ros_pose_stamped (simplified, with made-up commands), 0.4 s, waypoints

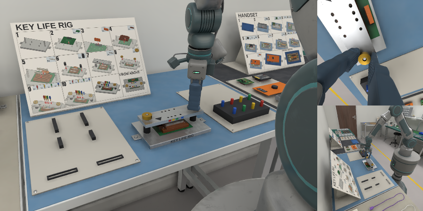R 557 2 64, 8 -3 -100, 94 -32 9, 25. Base. Camera -105 198 396, 88 -11 -45, -12 -99 2
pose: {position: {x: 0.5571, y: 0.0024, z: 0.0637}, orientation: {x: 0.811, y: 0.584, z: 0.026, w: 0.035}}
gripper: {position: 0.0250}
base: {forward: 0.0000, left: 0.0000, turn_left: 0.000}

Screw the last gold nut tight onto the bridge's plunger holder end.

pose: {position: {x: 0.5518, y: -0.0046, z: 0.0654}, orientation: {x: 0.964, y: 0.262, z: 0.012, w: 0.042}}
gripper: {position: 0.0163}
base: {forward: 0.0000, left: -0.0001, turn_left: 0.000}
